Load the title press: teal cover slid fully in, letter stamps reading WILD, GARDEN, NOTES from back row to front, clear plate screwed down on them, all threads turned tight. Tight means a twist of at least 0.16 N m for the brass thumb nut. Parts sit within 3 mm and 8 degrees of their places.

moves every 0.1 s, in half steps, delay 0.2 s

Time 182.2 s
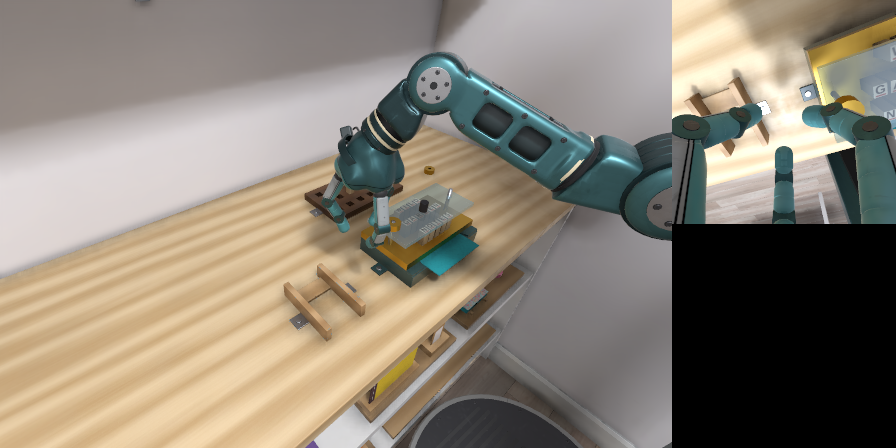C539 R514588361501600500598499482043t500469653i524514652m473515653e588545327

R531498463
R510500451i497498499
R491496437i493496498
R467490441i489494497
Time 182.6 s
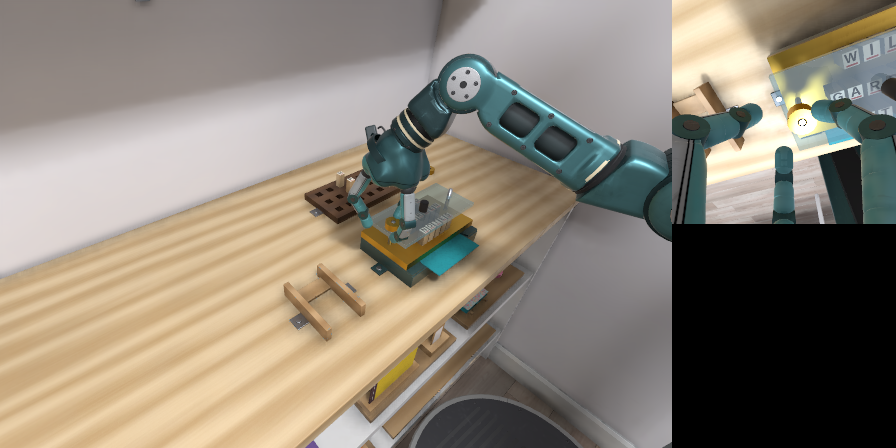C539 R524589362500600501598501482050t500469653i533519654m473515653e595546324

R432486486i485491496
R421490523i494496499
R450494525i500500501
R484498510
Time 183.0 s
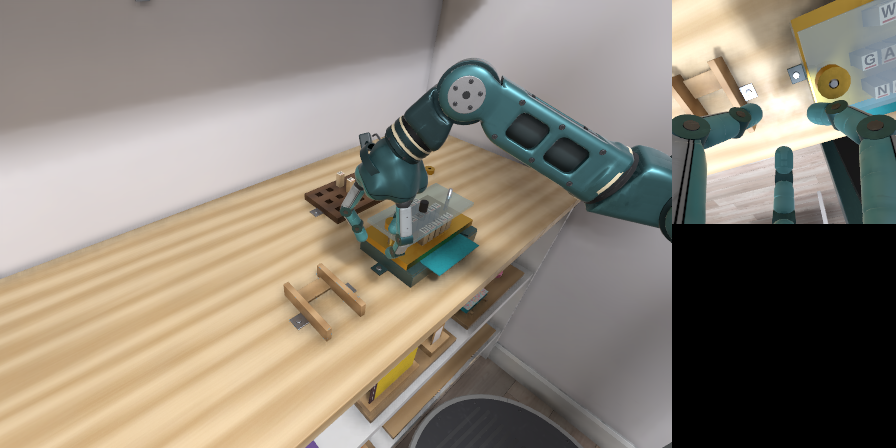C539 R521587353500600501598500482046t500469653i528516652m473515653e593546323

hold
R504498497
Ri501501500
hold
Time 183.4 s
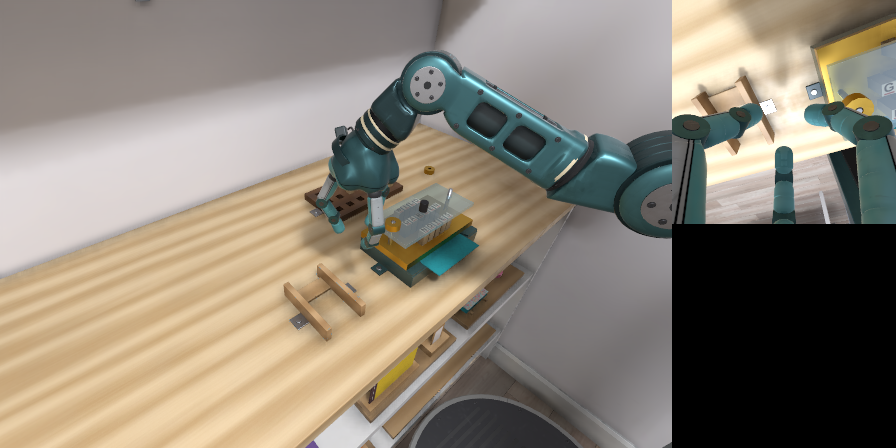C539 R512587357500600500598500482045t500469653i526515653m473515653e587545326

hold
R498502500
hold
hold
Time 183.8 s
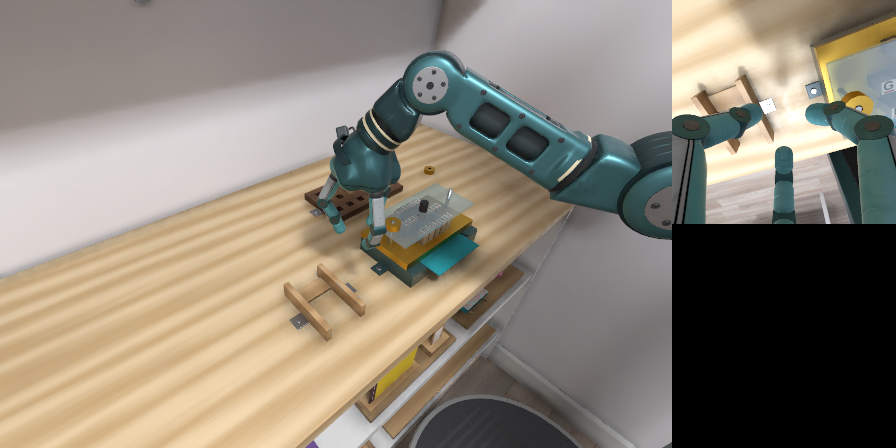C539 R512587357500600500598500482046t500469653i527516653m473515653e587545326

hold
R524510538
R543518571
R538516557
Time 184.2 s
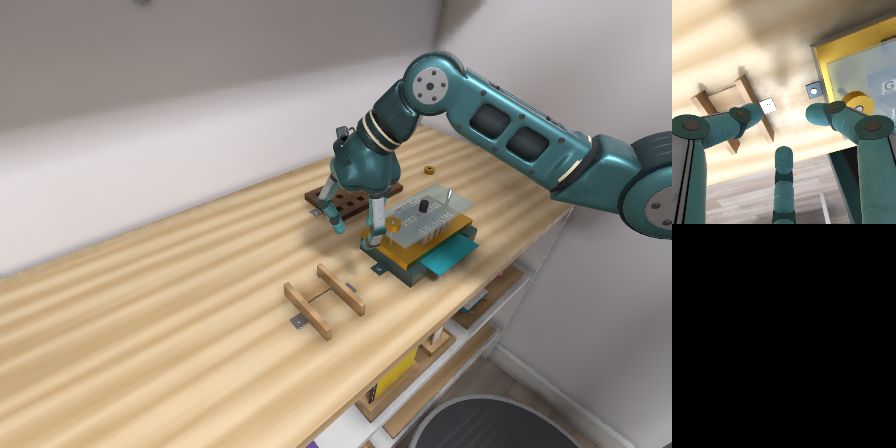C539 R512587357500600500598500482046t500469653i527516653m473515653e587545326

R515506523
hold
hold
hold
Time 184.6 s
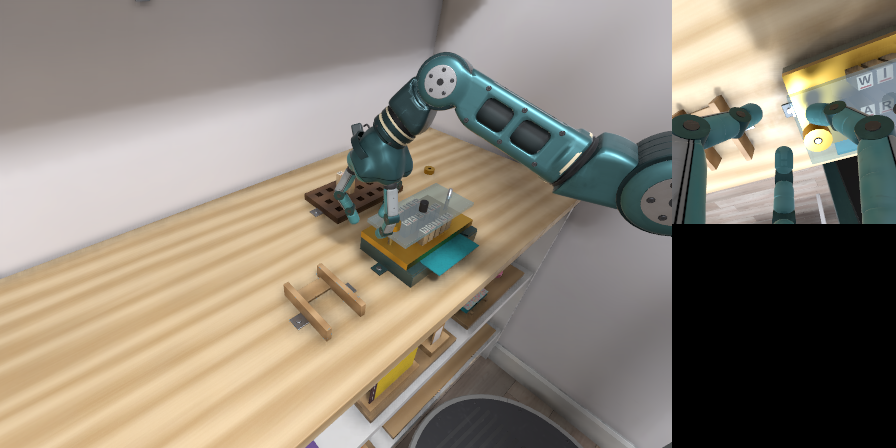C539 R518589367500600500598500482046t500469653i527516653m473515653e589545328

hold
R522498487
R541498471
R537500462
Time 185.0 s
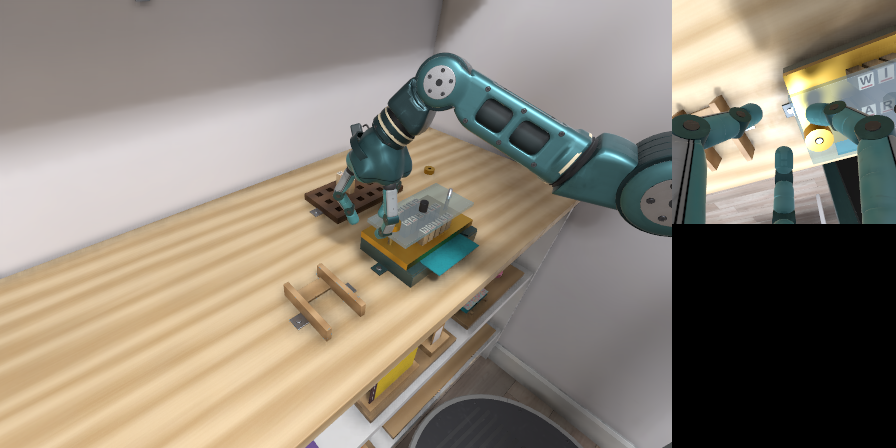C539 R518589367500600500598500482046t500469653i527516653m473515653e589545328

R519502455
R500496441i493496498
R478490433i489494497
R441488469i485491496
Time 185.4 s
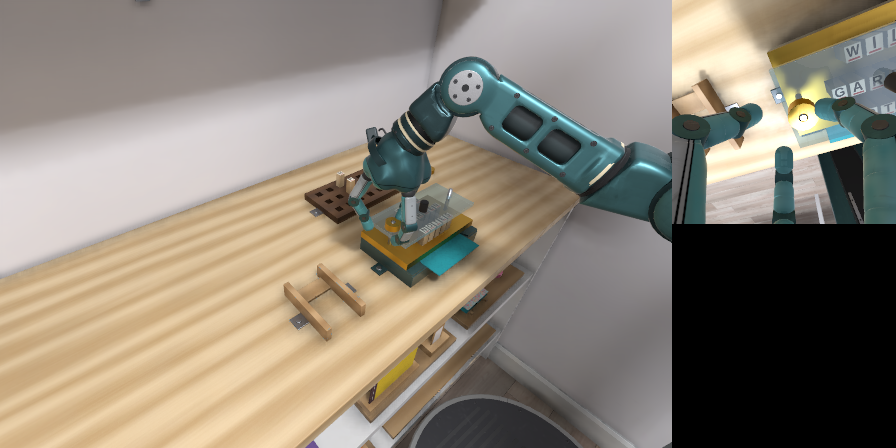C539 R524589361500600501598500482052t500469653i536521654m473515653e596546323

R421490523i491495498
R461504567i499499500
R523516583i502501501
R558514545i503502501
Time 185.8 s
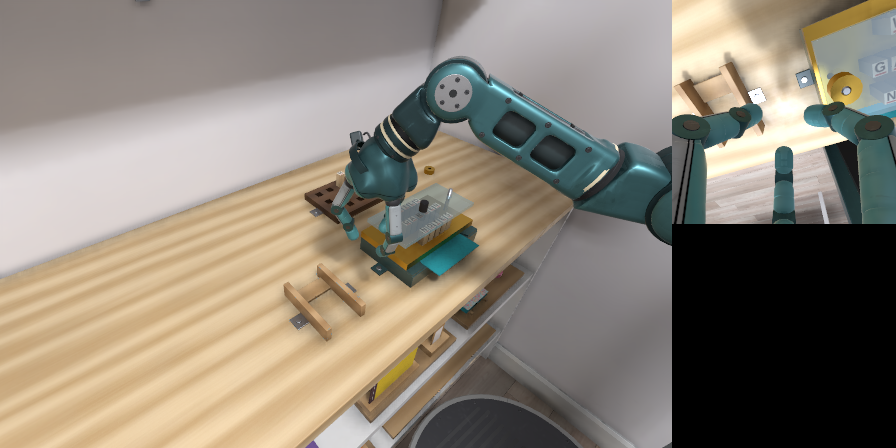C539 R515587355500600501598500482044t500469653i524514651m473515653e590545325

R558502492
R537498464
R517500454
R498498439i494496499
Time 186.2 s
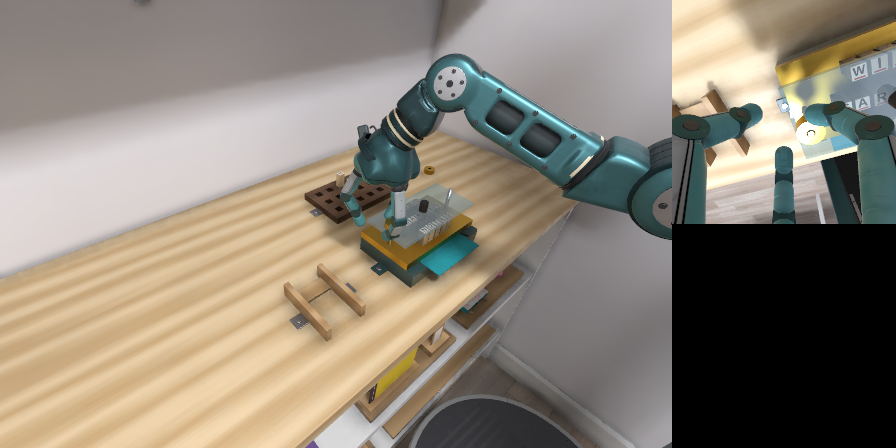C539 R522589365499600500598501482047t500469653i529517653m473515653e593545325

R478492433i489494498
R443490469i484491497
R421490523
R462502565i499499500
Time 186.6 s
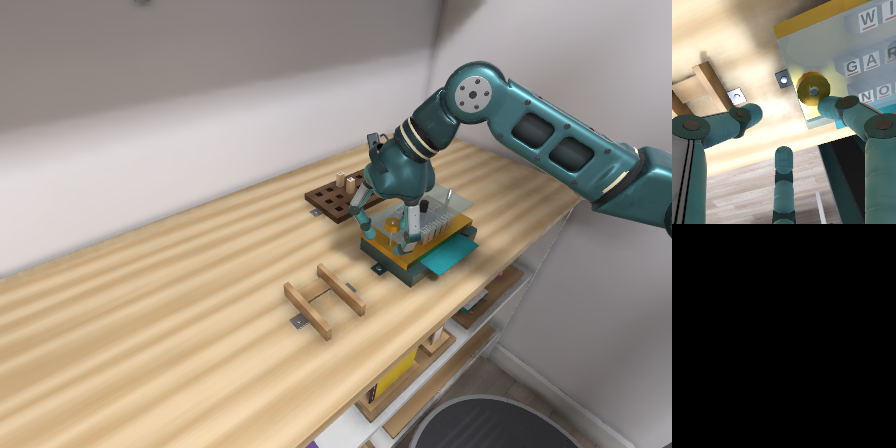C539 R523588354500600500598500482050t500469653i533519654m473515653e597546322

R521514579i502501501
R556514544i503502501
R558504494
R539498463
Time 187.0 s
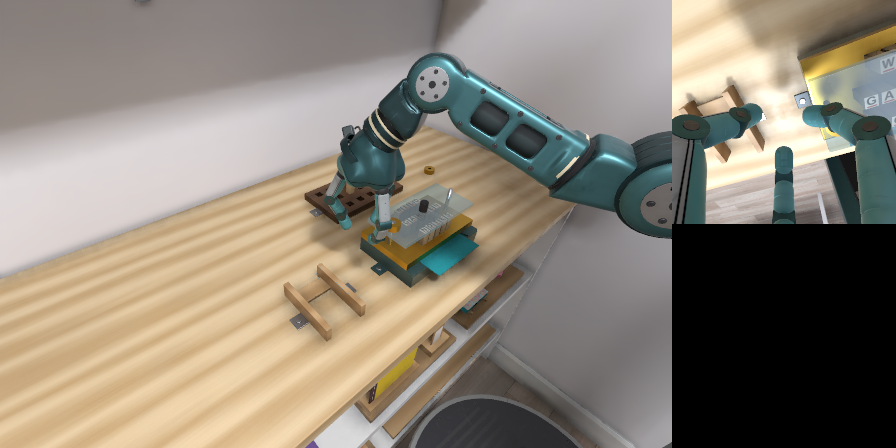C539 R516589364501600500598499482044t500469653i525514652m473515653e589545327

R519500455
R503502444i494496498
R500500441498494500500i490494498
R522500469498462500500i485491497
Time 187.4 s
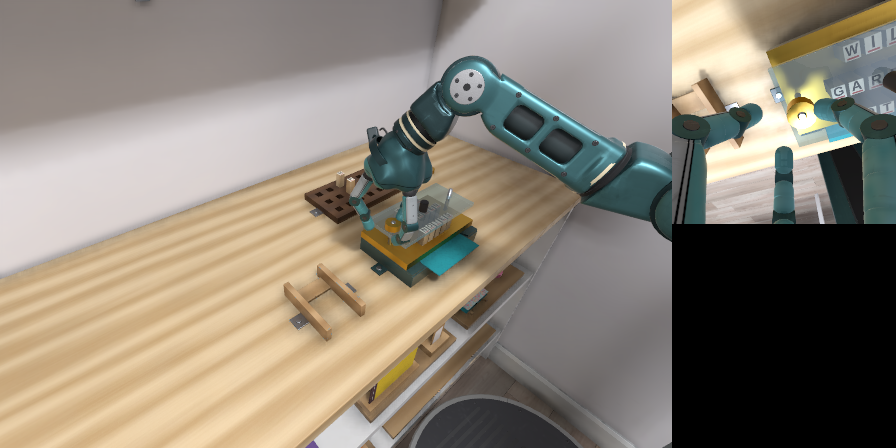C539 R524589362500600501598500482051t500469653i534520654m473515653e596546323

R548500515500430500500i491495498
R543502550500410500500i499499500
R520502565498402500500i502501501
R487502556498398498500i503502501
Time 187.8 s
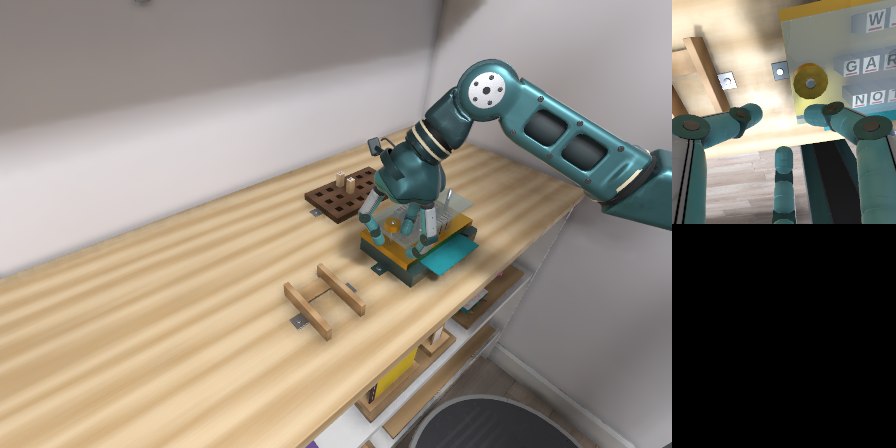C539 R529589355500600501600500507044t500469653i525514652m473515653e600546320

R464502534500400498500
R466500515500432500500
R484498503500470500500
hold
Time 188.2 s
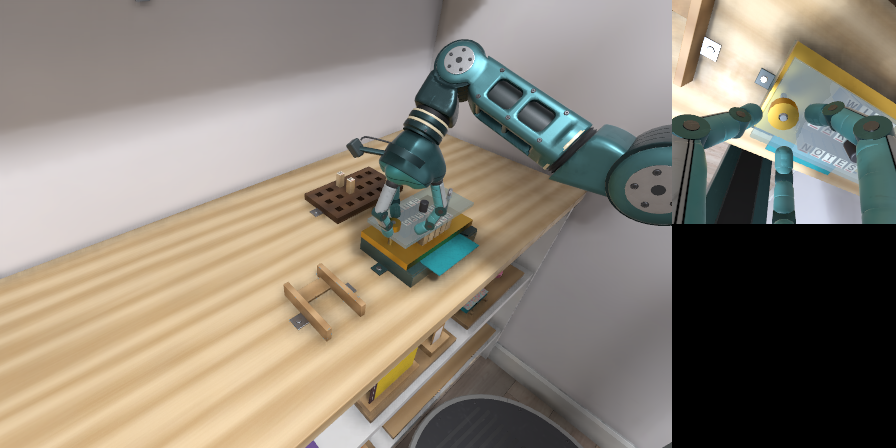C539 R530590365500600500577500564045t500469653i526515653m473515653e588544333

R502498500
Rt500502500i498499500m502499500
R498502502500502500500t500506500i495497500m505497500
R500502502
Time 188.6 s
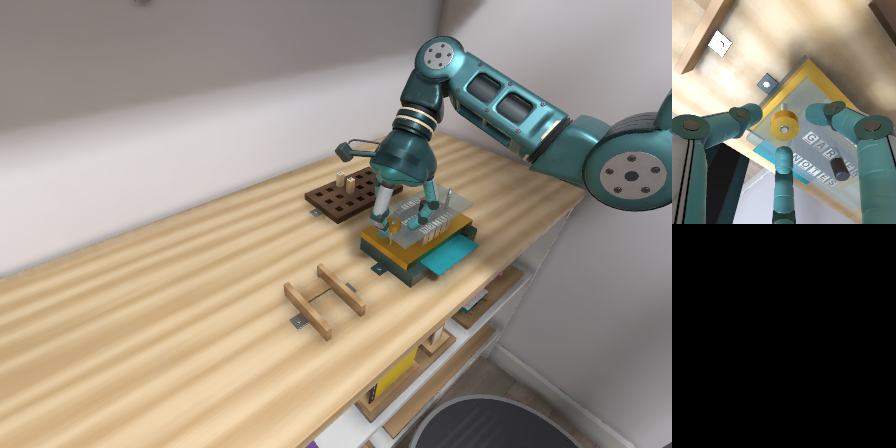C539 R527589366500600500561500580045t500469653i527516653m473515653e585543336

R502500500500502500500t500506500i495497500m505497500
R502500500500502500500t500506500i495497500m505497500
Rt500506500i495497500m505497500
Rt500506500i495497500m505497500
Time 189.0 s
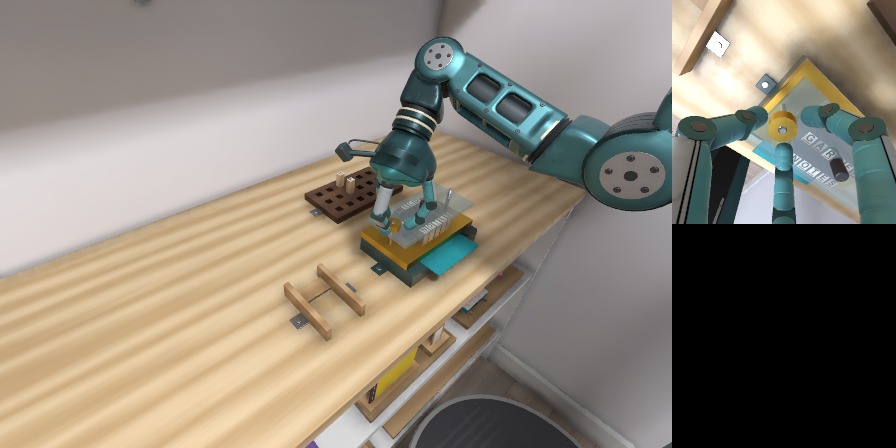C539 R527590367500600500561500579034t500475653i522513653m478513653e585543335

Rt500501500i495497500m505497500
Rt500500499i497498500m505497500
Rt500505498i496497498m504498498
Rt500514495i487492493m512493493
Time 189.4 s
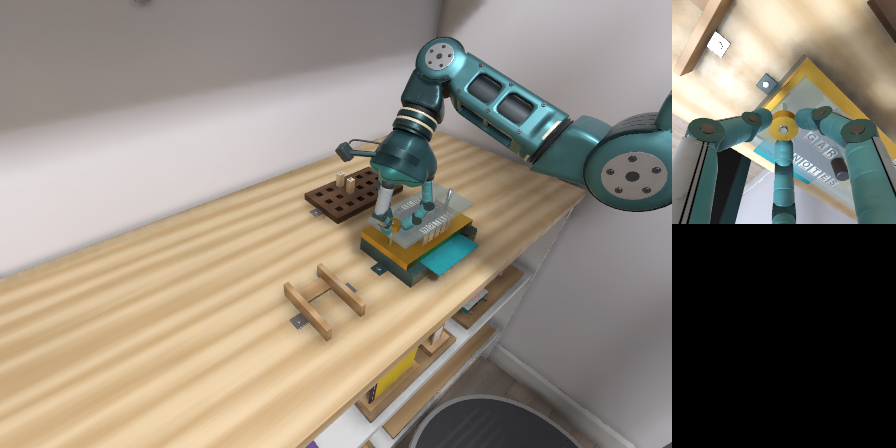C539 R527590367500600500562500579025t500479654i518510653m483510653e585543335

R500500500500502500500t500521491i478487487m520488487
Rt500523489i475486484m524486484
R500500502500506500500t500521489
R500500502500514500500
R500500502500534500500
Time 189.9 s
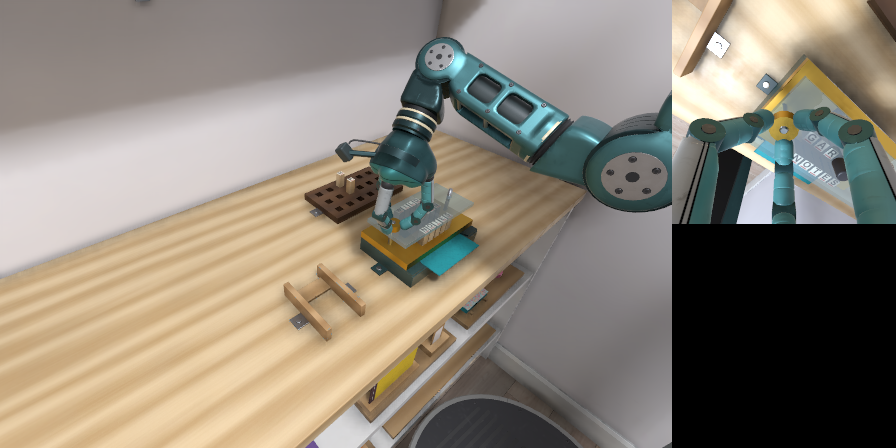C539 R527590366500600500563500578021t500481653i516509653m484509652e585543335

R500500502500552500500
R502500502500562500500
R502500500500562500500
R502500500500544500500
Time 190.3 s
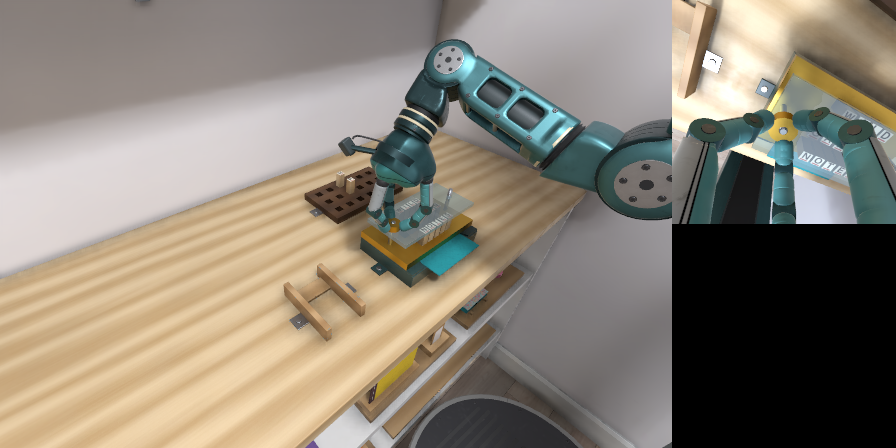C539 R527590367500600500581500558020t500481653i515509652m484509652e588544333

hold
R502500498502506500500
hold
R502500498500502500500
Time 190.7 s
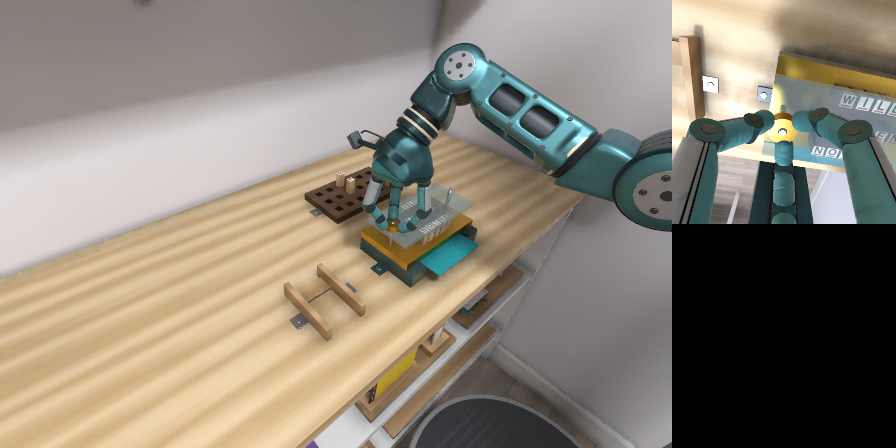C539 R527590367500600500593500537020t500481652i515509652m483510652e591545329

hold
R502500500500516500500
R502500500500532500500
R502500498500542500500
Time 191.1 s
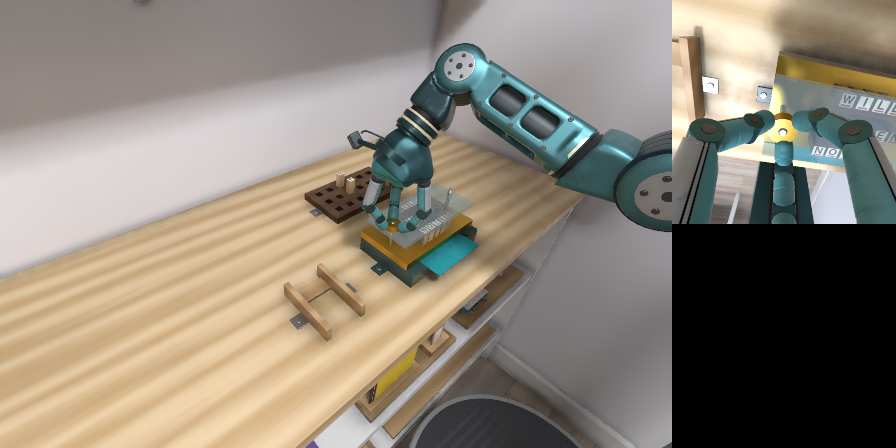C539 R527590367500600500593500536020t500482652i515509652m483510652e591545329

R502500498500544500500
R502500498500532500500
Rt500520490i478488485m524485483
Ri478488486m523485485
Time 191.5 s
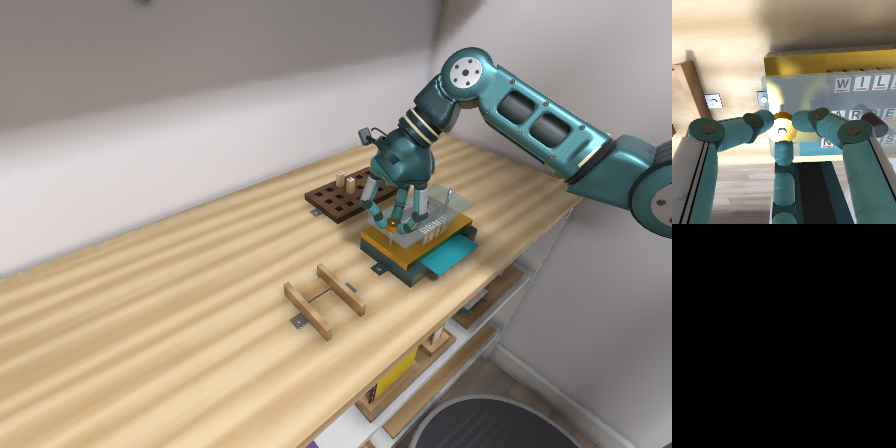C539 R527590367500600500600500509020t500481652i515509652m484509652e593545327

hold
R498500500500504500500i478488486m523485485
R498500500500516500500i478488486m523485485
R498500500500534500500i478488486m523485485
R498500500500544500500m522485485
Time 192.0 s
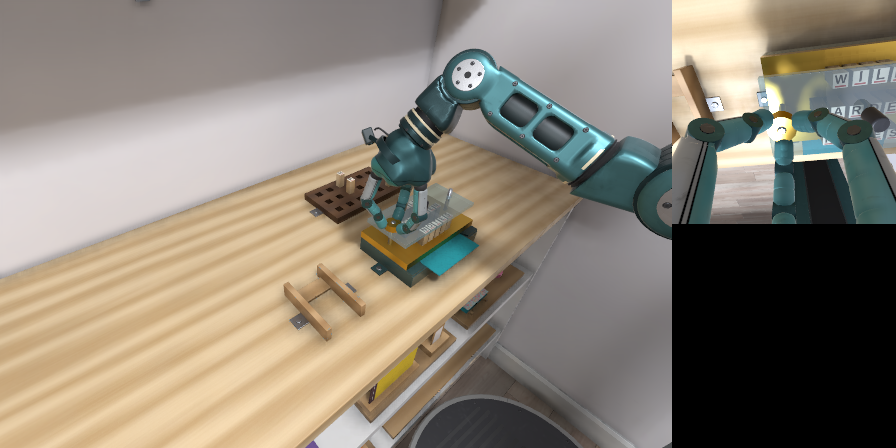C539 R527590367500600500600500507020t500480653i515508652m485509652e594546326

R498500500500544500500m522485484
R498500502502532500500m522485485
R501500504502516500500i476486485m522485485
Rm521485485
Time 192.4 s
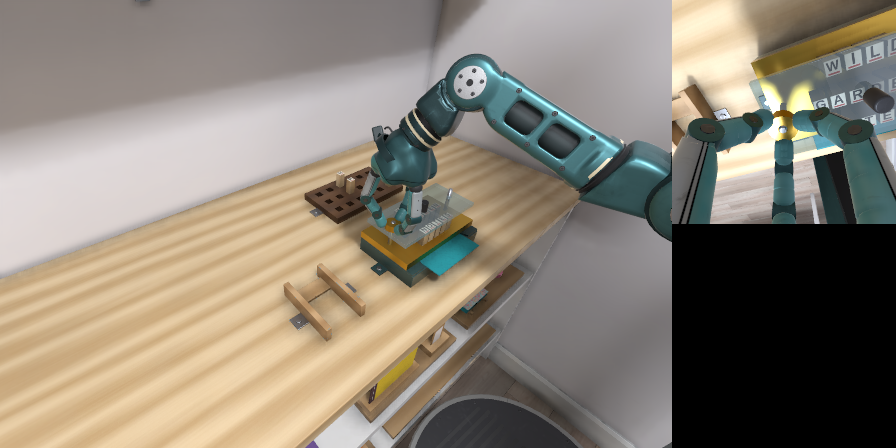C539 R527590366500600499599500484020t500480653i515509652m485509652e596546324

R503500504m522485485
R500500502500500500500m522485485
Rm522486485
Rm522486485
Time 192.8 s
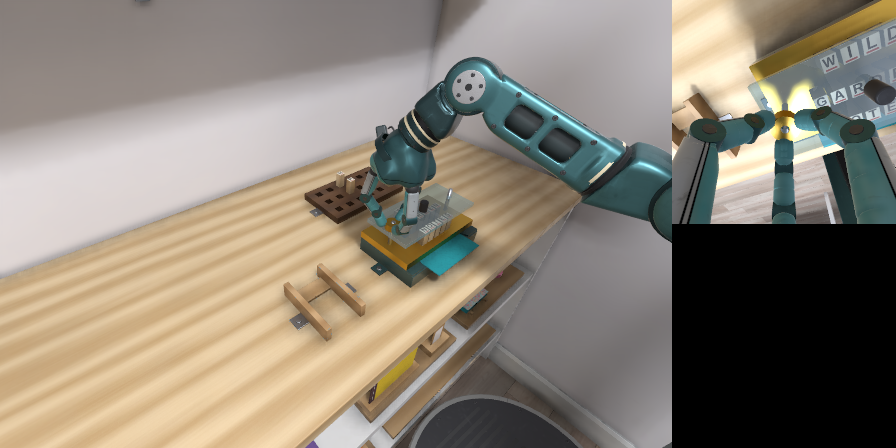C539 R527590366500600500597500475020t500482652i517510652m485509651e596546323

R502500502i475486484m522486485
R500500500500500500500m522486485
Rm522486485
Rm522486486
hold
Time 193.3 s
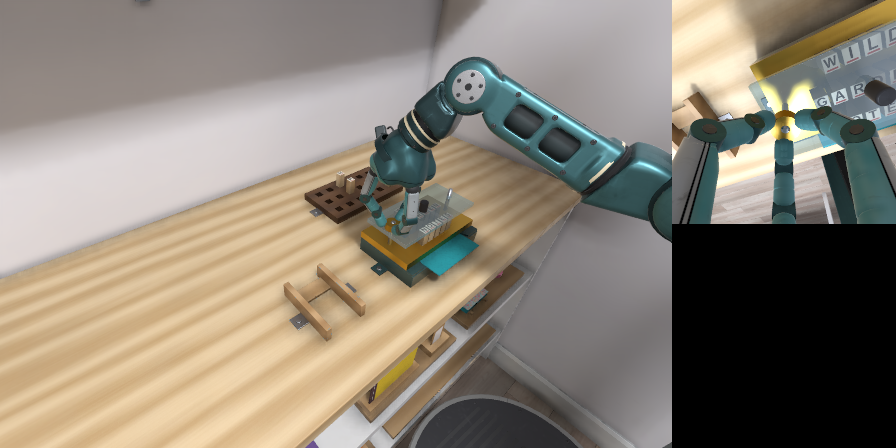C539 R527590366500600500597500477020t500482652i517510653m485509651e596546324

hold
R503500504t500510495i485492492m513492493
R503500504500500500500t500501500i498499500m501499500
R503500504500496500500t500499500i501500500m499500500
R503500504500494500500t500499500i501501500m499501500
R503500504500494500500t500499499i502501499m499501499
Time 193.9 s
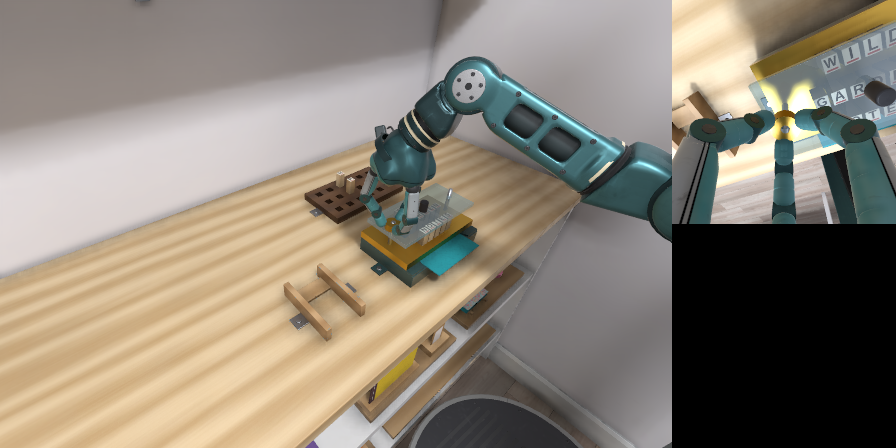C539 R527590366500600500597500477021t500482652i517510653m485509652e596546324

R502498502500494500500t500498499m499501499
R500494502t500493499i505503500m494503499
R501488504t500493499m493504500
R507468515500504500500t500495500
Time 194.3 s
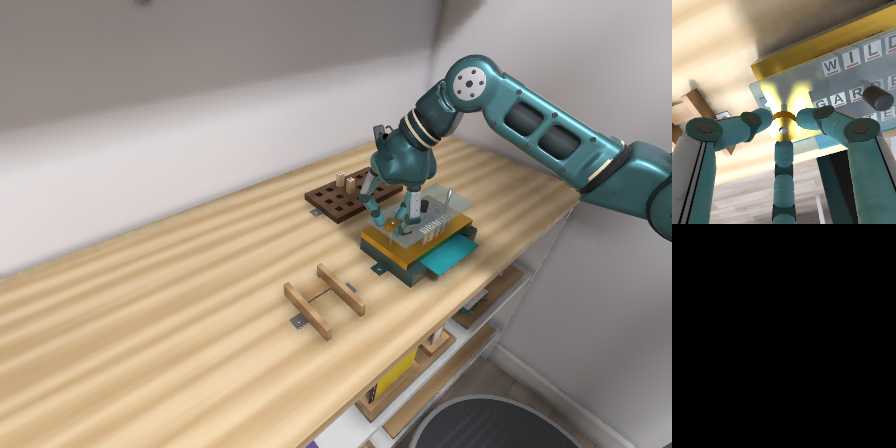C539 R527590366500600500598500481027t500478653i519511652m482511652e596546324

R515454532500510500500m498501501
R527464562500520500500t500501501
R539486588500528500500
R547498609502532502500
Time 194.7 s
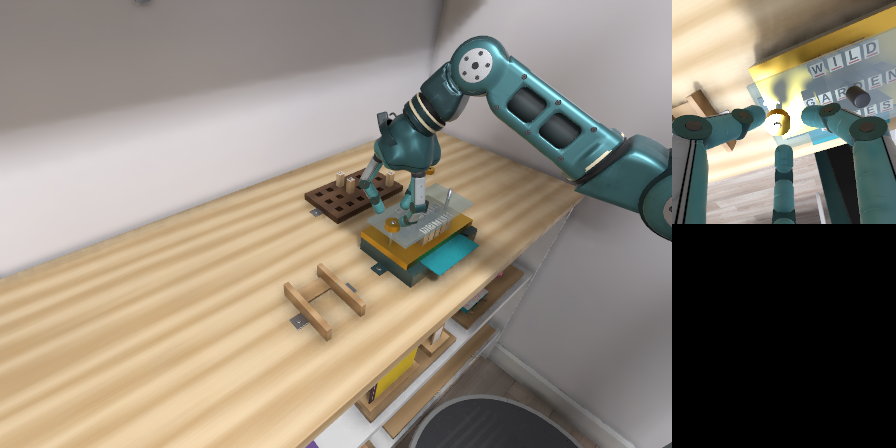C539 R528585369499600500598501480039t500472652i523513653m476514652e594546325

R553500618502534502500
R554500622502536502500
R553500620502538500500
R553500620502538500500
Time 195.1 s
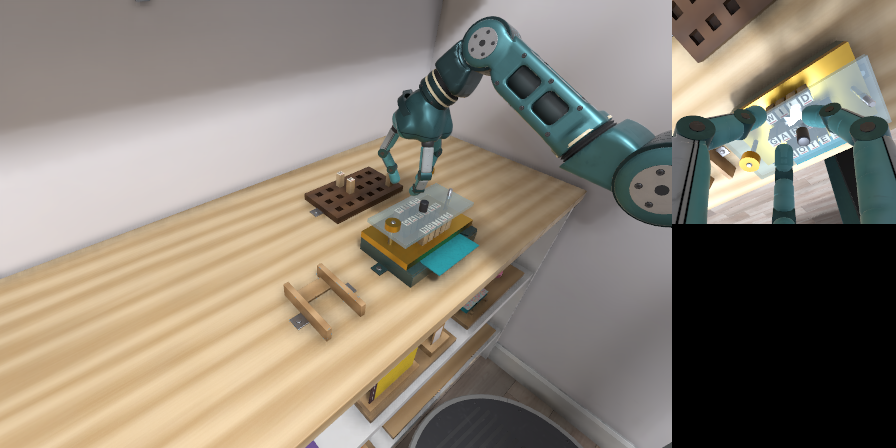C539 R538582391498600501591502458038t500473653i524514653m476514652e592545332

R553500620504536501500
R553500620504536501500
R553500620502536502500
R553502620502536502500
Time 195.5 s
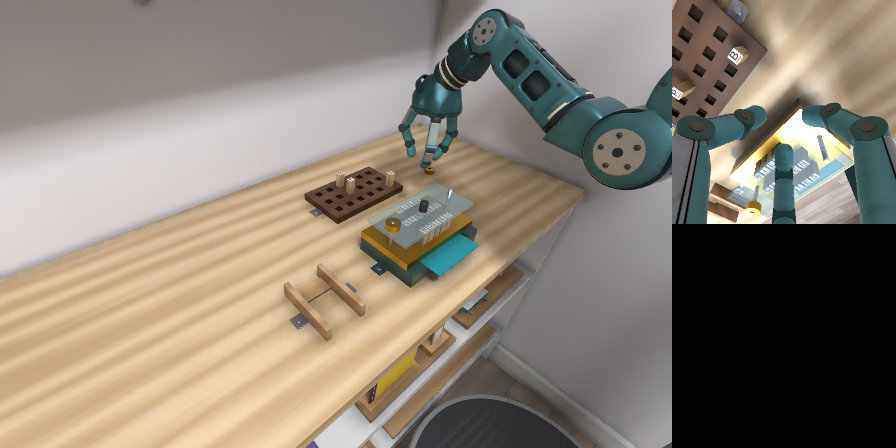C539 R549582416498600502576503435038t500473653i524514653m476514652e590541345

R553510616504536501500
R543532597504530499500
R532554575502522500500
R517572543502514500500
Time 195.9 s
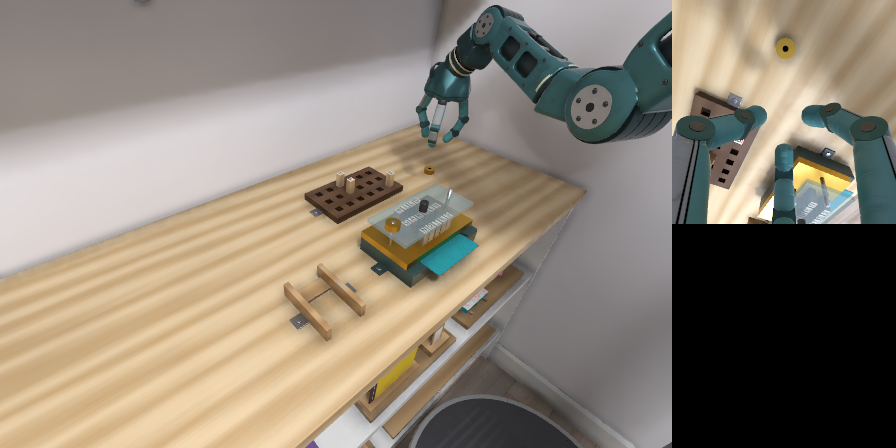C539 R561583440497600503557504418038t500473653i524514653m476514652e590534361

R506578519
R500566502
R500542498
R498520498
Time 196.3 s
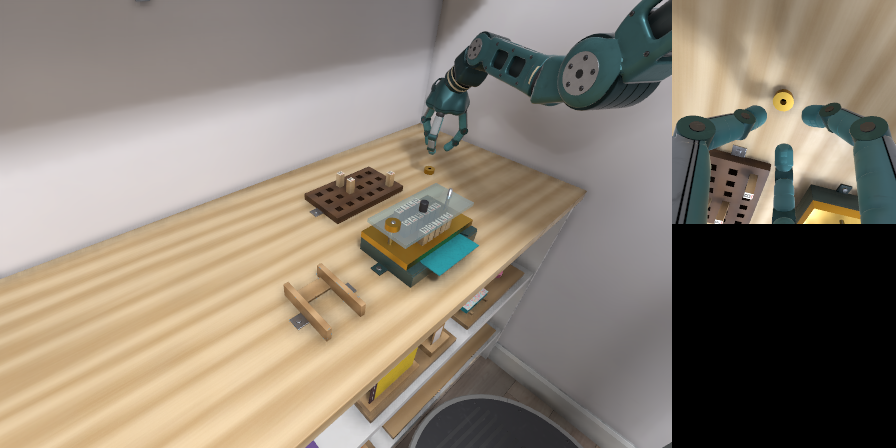C539 R566596451498600503547504412038t500473653i524514653m476514652e590528370

hold
hold
hold
R498514500
